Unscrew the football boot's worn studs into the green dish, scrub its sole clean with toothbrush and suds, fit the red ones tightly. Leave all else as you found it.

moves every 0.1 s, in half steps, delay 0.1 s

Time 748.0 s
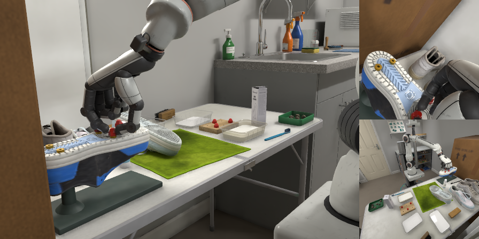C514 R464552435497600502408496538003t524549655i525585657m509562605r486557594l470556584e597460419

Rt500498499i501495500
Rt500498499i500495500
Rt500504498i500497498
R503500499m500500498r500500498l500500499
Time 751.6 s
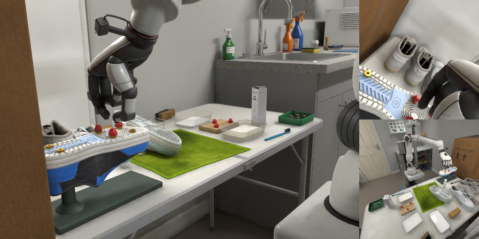C514 R464544435497600503429496570009t524545655i525589657m509562605r486557593l470556585e594460419

hold
R503470502
R508446510500504500500
R525456544500516500500
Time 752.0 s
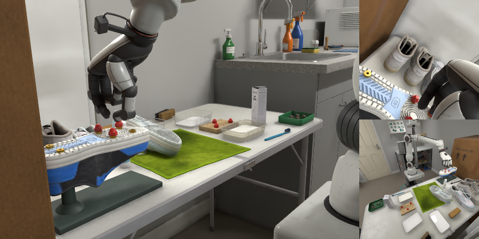C514 R464542435498600503429496570009t524545655i525588657m509562605r486557593l470556585e594460419

R544486581500530500500
R556508600500536500500
R560518608500540500500
R560524608500540500500
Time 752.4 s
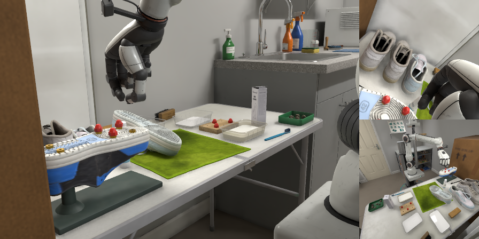C514 R472537449498600503443496582009t524545655i525588657m509562605r486557593l470556585e599460419

R560524608501540498500
R560524608501540498500
R560524608501540498500
R560524608502540497500
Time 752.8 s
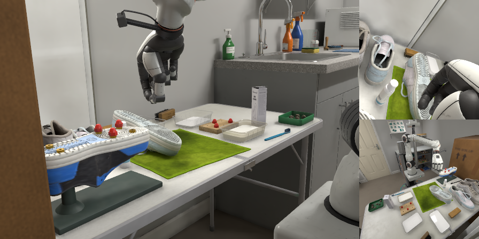C514 R486543475498600502473498596009t524545655i525588657m509562605r486557593l470556585e600460419

R559524607502540497500
R559524609501542498500
R559522607503540499500
R560524608504540498500
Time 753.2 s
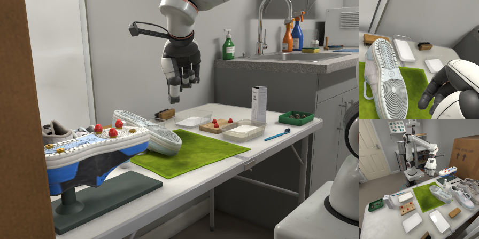C514 R499548498499600501503499600009t524545655i525588657m509562605r486557593l470556585e594460422

R560524605504540498500
R560524608503540499500
R560524608501540498500
R560524608501540498500
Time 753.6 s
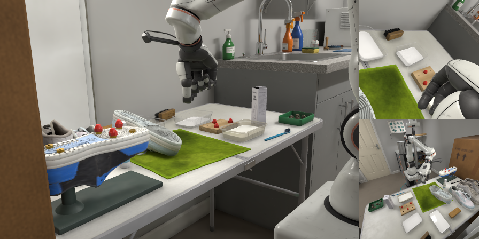C514 R510552518500600501528499596009t524545655i525588657m509562605r486557593l470556585e588461427

R559524607503540499500
R560524608503540499500
R560524605503540499500
R559524607503540499500
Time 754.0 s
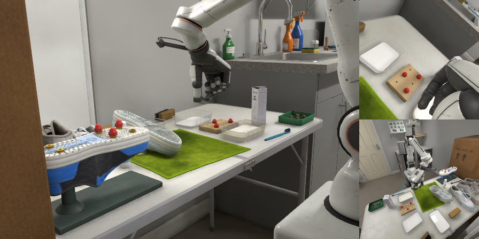C514 R523557542500600500555500583009t524545655i525588657m509562605r486557593l470556585e579465440

R557528601503538499500
R542538573501528498500
R527550545501516498500
R512550519
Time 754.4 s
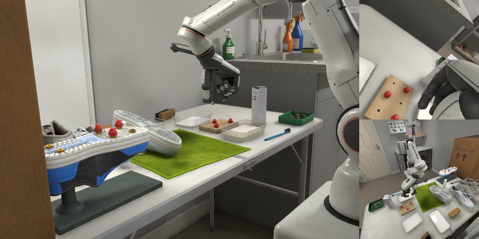C514 R535564562500600499576501566009t524545655i525588657m509562605r486557593l470556585e572473456

R504540505503502499500
R501522498
R499506497503500499500
hold
